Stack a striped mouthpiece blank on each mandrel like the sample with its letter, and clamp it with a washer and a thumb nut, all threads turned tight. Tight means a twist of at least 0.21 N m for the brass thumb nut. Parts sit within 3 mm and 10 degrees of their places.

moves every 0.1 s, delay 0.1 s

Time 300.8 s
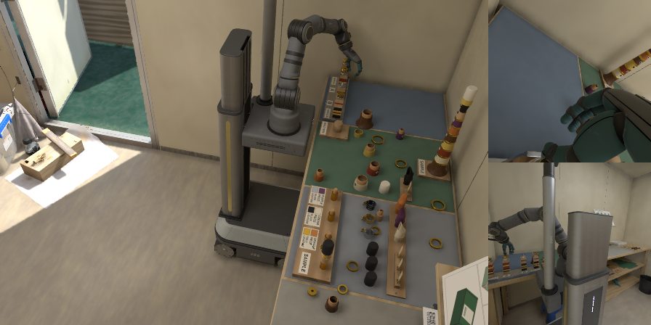C545 R626794701500600500571500430028t518522603i520563605m505563605e556723663

R490501504500484500500t491496501
R491501507500484500500t493492501
R493500511500484500500t497490501
R496501513500484500500t500488502
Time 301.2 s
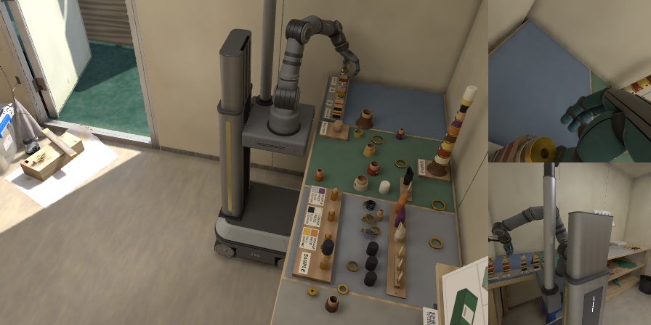C545 R623794702500600500584500445026t506525603i520563605m505563605e553720657

R500500515500484500500t503488502
R504500515500484500500t506489502
R508500514501484500500t509493501
R511500510501484500500t512499501
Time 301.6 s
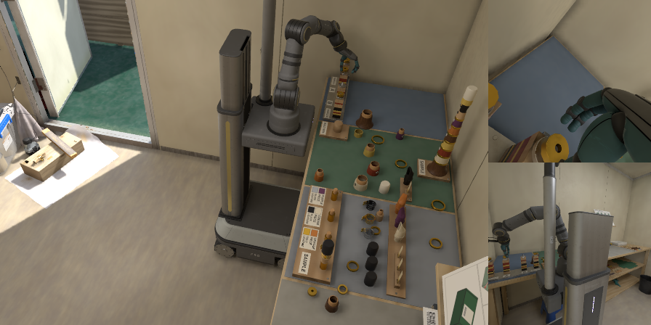C545 R623794707500600500593500463042t502509604i520563605m505563605e552719656

R513500507501485500500t513504501
R513500502500485500500t511508500
R512500498500485500500t507511500
R510500494500484500500t502512499
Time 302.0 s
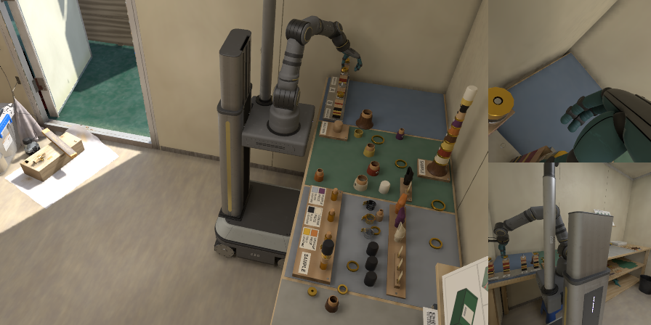C545 R626794710500600500598500482045t517505605i520563605m505563605e553719655

R507500491500484500500t499512499
R504500489500484500500t495511499
R499500489500484500500t492507500
R495501491500484500500t490502501
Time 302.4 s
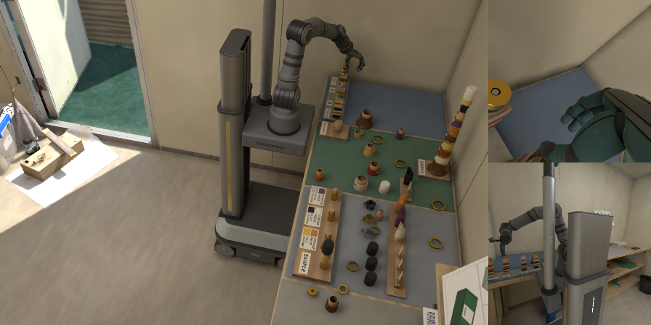C545 R629794708500600500600500501030t523521603i520563605m505563605e554718651

R491501494500484500500t489496501
R488502498500484500500t489491502
R486502501500484500500t491487502
R487502506500484500500t495483502
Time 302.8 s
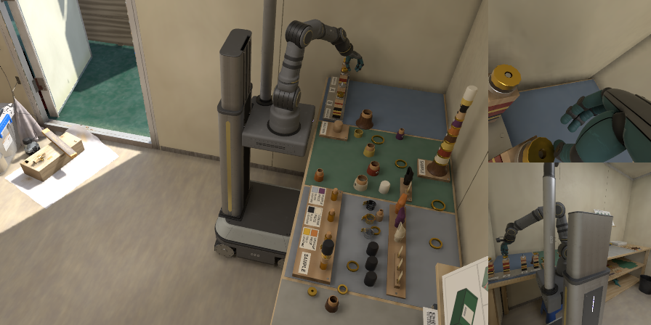C545 R626794706500600500598500521022t511528602i520563605m505563605e552716645

R488501510500484500500t500482502
R491501514500484500500t504484501
R495500515500485500500t507490501
R500499515501485500500t510496501
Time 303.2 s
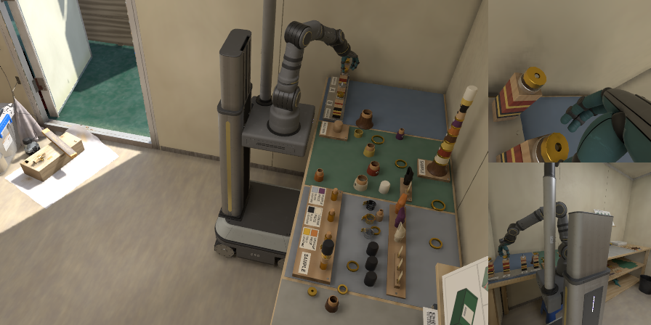C545 R622794709500600500592500540043t504508604i520563605m505563605e551715643

R504499513501485500500t510502501
R507500510501484500500t509507501
R510500508500484500500t506511500
R513500505500484500500t503513500
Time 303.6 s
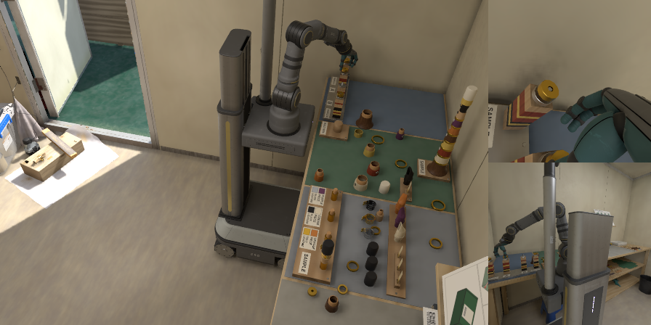C545 R623794714500600500582500557049t516502604i520563605m505563605e553716645

R515500504501485500500t498515500
R513500501501490500500t497514500
Rt494510500
Rt493506499
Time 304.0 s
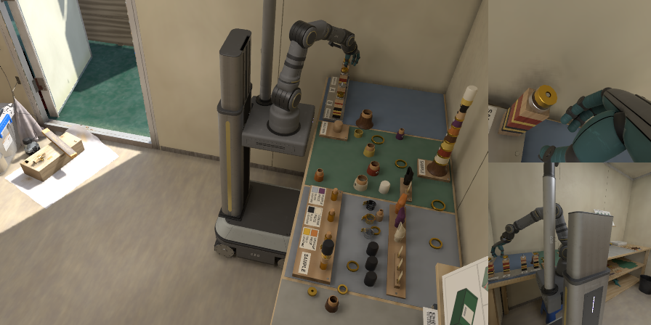C545 R627794716500600500573500569034t520517604i520563605m505563605e556717647

Rt494500500
Rt496497500
R500499498t498495501
R499500492t499497500
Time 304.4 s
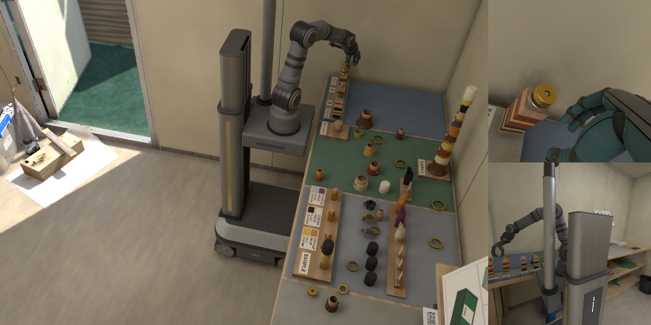C545 R628795716500600500572500569033t513518604i520563605m505563605e557717647

R498500486
R497500483t499497500
R495500483t498493501
R491501487t498489502
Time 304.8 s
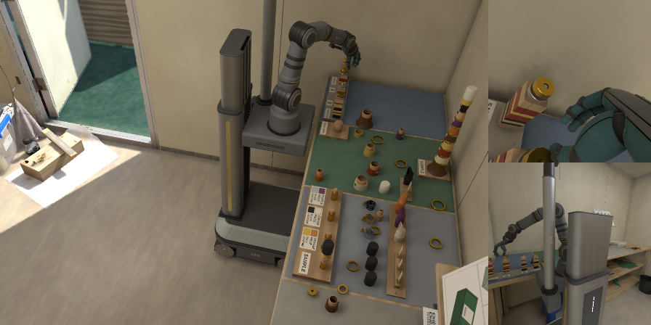C545 R627794712500600501572499569026t513525603i520563605m505563605e556716645

R488501491t499486502
R486502496t502484502
R485501502t505485501
R488500507t508490501
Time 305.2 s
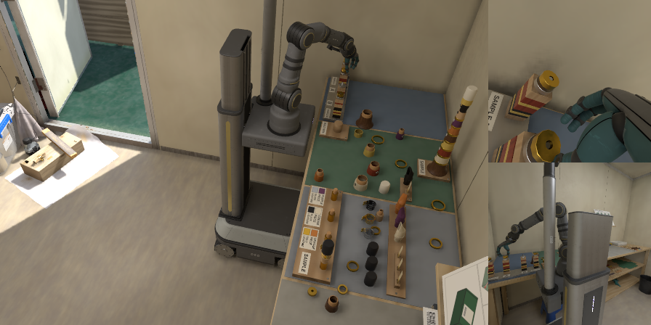C545 R624795709500600500572500569037t506514604i520563605m505563605e553716642

R492499511t509496500
R498500512500500500500t508502500
R502500512t504505500
R507500509t502508500
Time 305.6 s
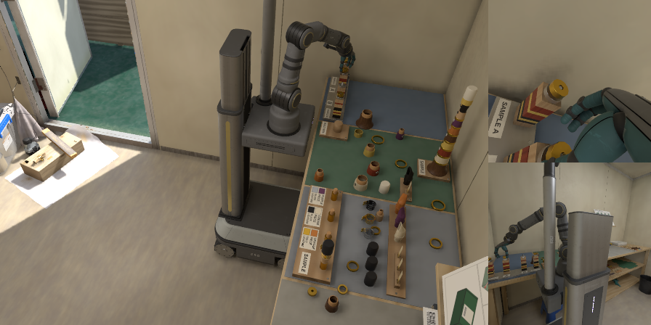C545 R621795713500600500572500569046t515504604i520563605m505563605e553716642

R511499506t500510500
R514499501t498512500
R514500496t496513500
R513500491t495512499
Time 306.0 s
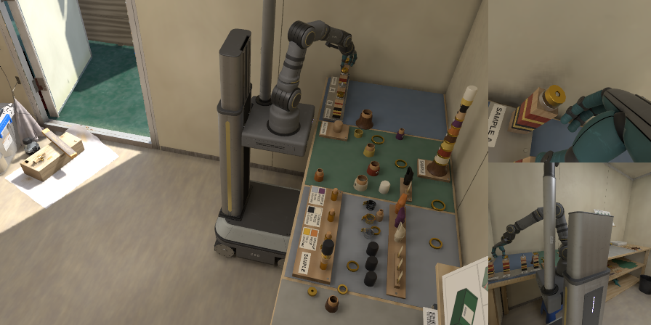C545 R624795716500600500572500569041t522510605i520563605m505563605e555716645

R510500486t492509499
R504501484t491503500
R498501484t489497501
R493501487t488492501
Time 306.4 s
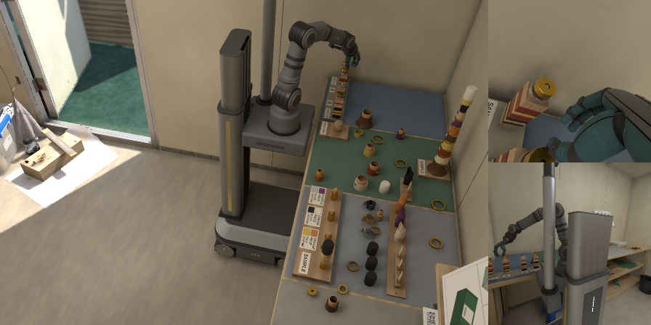C545 R627794712500600500572500569023t518528602i520563605m505563605e556716645

R490502490t489487502
R487502496t493484502
R486501501t499483502
R488501506t502486501
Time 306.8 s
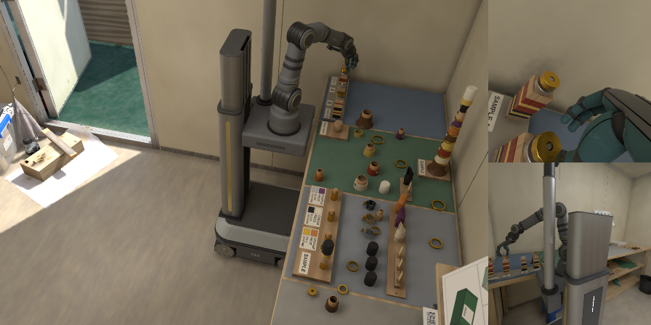C545 R624795709500600500572500569030t503520603i520563605m505563605e553716642

R492500510t506491501
R497500512t509496501
R502500512t512501501
R507500510t513507501
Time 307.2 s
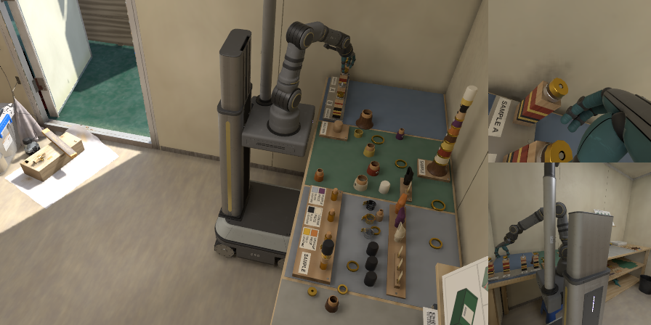C545 R621795712500600500572500569048t504503603i520563605m505563605e553716642

R511499508t511512501
R514500503t506516500
R515500497t501519500
R519499491t496518499
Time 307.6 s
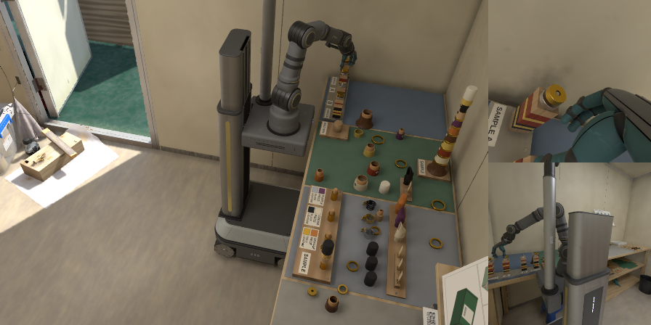C545 R624795715500600500572500569043t523507604i520563605m505563605e555716645

R520500486t492513499
R512501481t490506500
R500500478t492499500
R488499481t496494501
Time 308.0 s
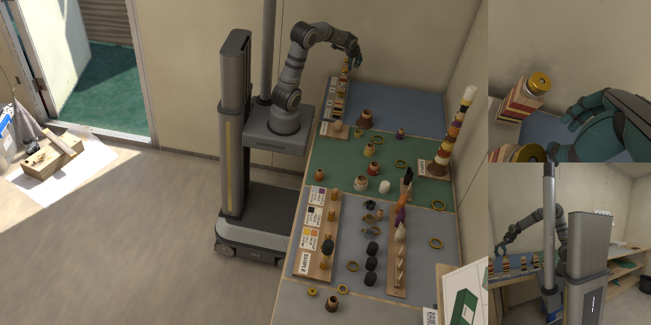C545 R629795711500600500572500569027t516523604i520563605m505563605e557717645

R481499486t498493501
R477500495t499494501
R478499503
R485499504
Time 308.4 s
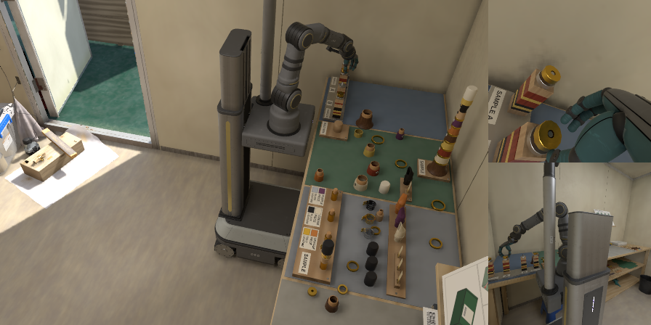C545 R622795707500600500572500569034t513516605i520563605m505563605e552715640

R493498502
hold
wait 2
Rt500506500i500495500m500495500
R500499499
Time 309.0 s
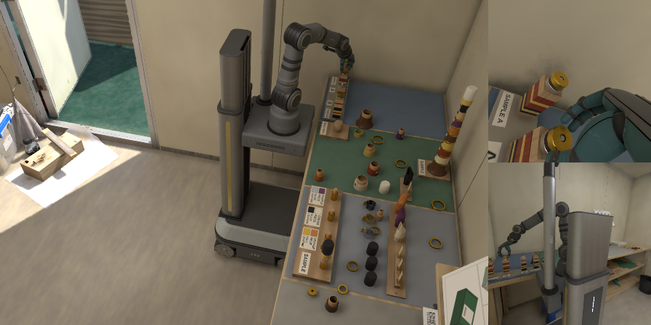C545 R619795708500600500572500569035t513516605i520563605m505563605e550715639

Rt500506500i500495500m500495500
Rt500500499i500494500m500495500
R501499499i500494500m500495500
Ri500496500m500499500
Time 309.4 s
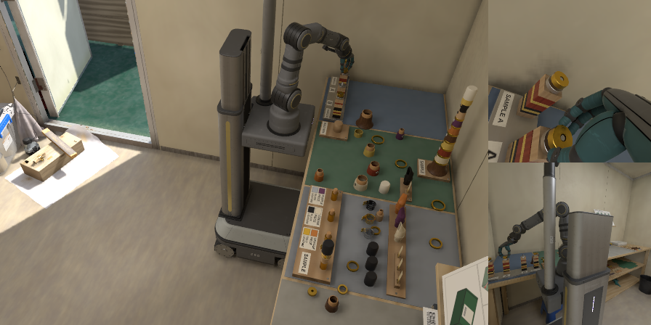C545 R619794708500600500572500569026t512519605i520557606m505557605e550715639

Rt501508499i499499499m500499499
Rt501514497i499497498m500497498
Rt501515497i499495498m500495498
Rt501511498i499495499m500496499
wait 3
R500500499500512500500t501514497i499494498m499494498
R500500499500524500500t502521494i499490497m499491496
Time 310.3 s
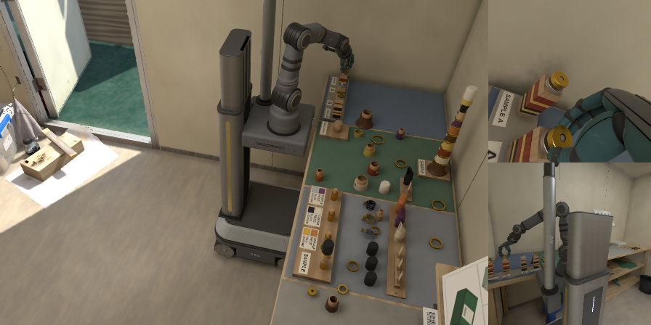C545 R619794708500600500573500569023t513520604i520556605m506556605e550715639

R501499499500529500500t502524492i498488496m499489495
R501499499500527500500m500488495
R502499499500524500500t502521494i498489497m500490496
R501499499500523500500
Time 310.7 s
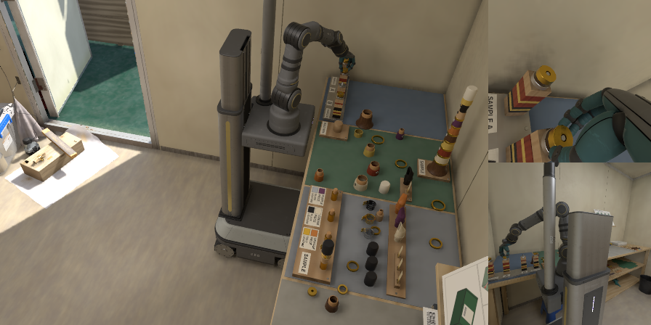C545 R619795708500600500591501541022t512522604i520555605m505556605e550715640

R501499499501523499500t502521493i499490497
R501499498501523499500
R501499499500522500500t502522493m500490496
R501499499500522500500t502521493
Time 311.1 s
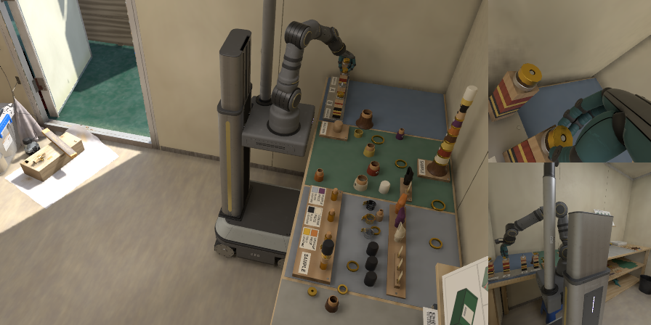C545 R619795708500600500599500514022t512521604i521555605m505556605e551715643

R501499499500522500500t503522493i498490497e503503515
R501499498500522500500t503523492i498489497m499489496
R501499499500522500500t503522493i498490497
R501499498500522500500t503521493m499490496
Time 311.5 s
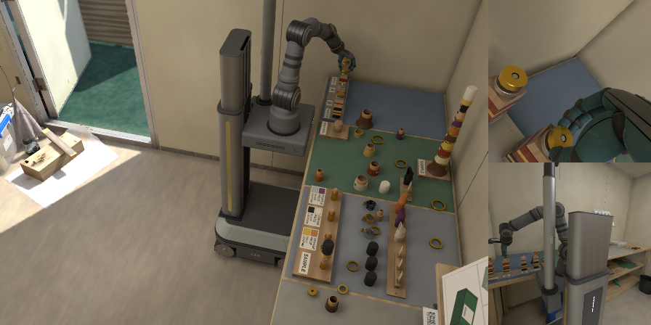C545 R619795708500600500599500486022t512522604i521555605m506556605e553716648

R501499498500522500500t503522493m499489496
R501499498500521500500t504525491i498489496m499488495
R501499498500521500500t504528489i498487495m500487494
R501499498500522500500t504530488i498486495m500486494
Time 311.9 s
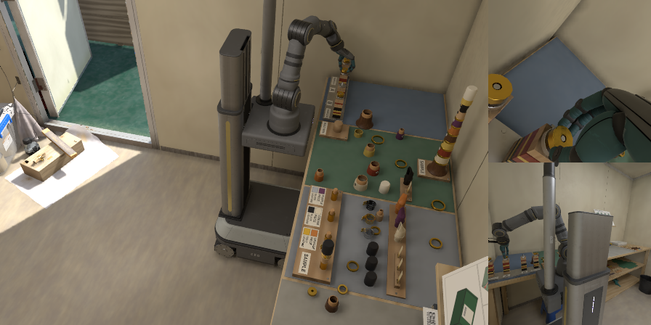C545 R619795708500600500591500459021t512521604i520555605m505556605e555718653

R501499498500522500500
R501499499500522500500
R501499499500522500500
R500499499500522500500
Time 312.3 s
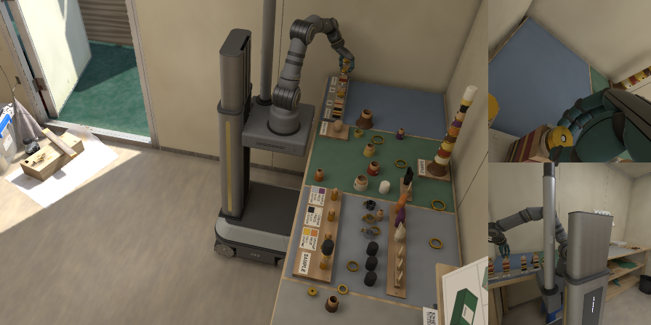C545 R619795708500600500576500435021t511522604i521554605m506556605e557721659

R500499498500521500500
R500499498500521500500t506529489i497487496
R501499498500521500500t505521493i497491497m499490496
R501499499500522500500t505523492i497490497m499489495
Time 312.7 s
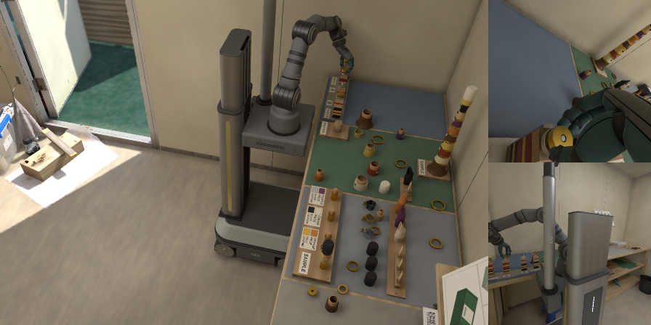C545 R619794708500600500556500417021t512522605i521554605m506556605e560725664

R501499499500522500500t504522493m499490496
R500499499500522500500t504525491i498488496m500488495
R500499499500516500500t503521493i499490497m500490496
hold
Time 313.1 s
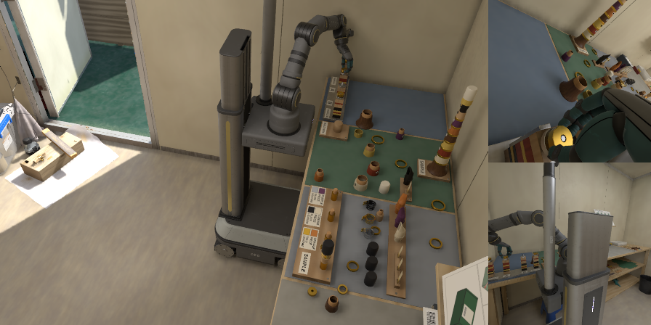C545 R619795708500600500531500405021t513522604i520555605m505556605e563729669

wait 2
Rt502514496i499493498m500493497
Rt500503500i500498500m500498500
Rt500499500i500501500m500501500
Rt500499500i500501500m500501500
Rt500499500i500502500m500502500
Rt500498500i500502500m500502500
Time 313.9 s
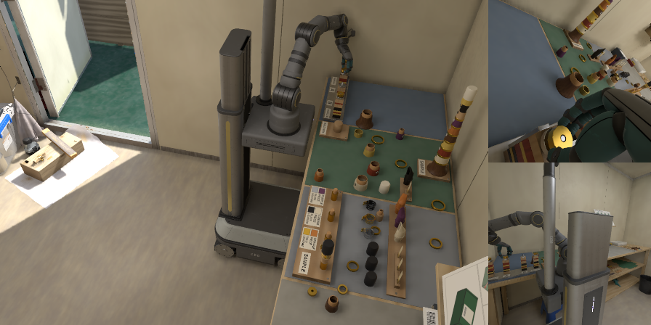C545 R619794708500600500527500404026t512519605i521557606m505558606e564730670

Rt500494500i499507500m500506500
Rt500496500i499506500
Rm500503500
hold
hold
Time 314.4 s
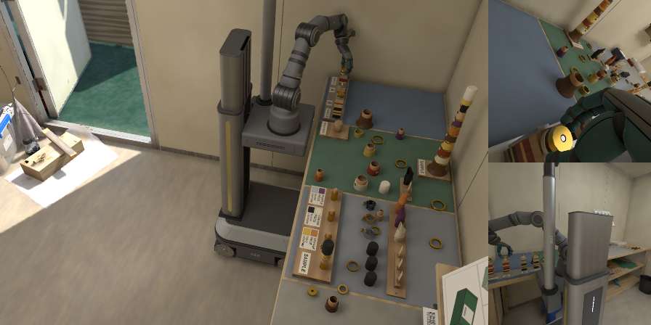C545 R619794708500600500527500404036t512515605i520564606m505563606e564730671

hold
R501499499501495500500
R501499498501477500500
R500499498500459500500
R500499499500447500500
R500499500500444500500
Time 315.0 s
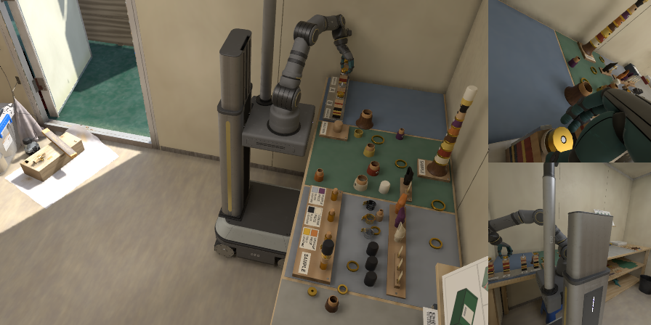C545 R620794708500600500550500413036t512515605i520564606m505563606e561726666

R500499499500444500500
R500499499500444500500
R500499499500444500500
R500499499501445500500
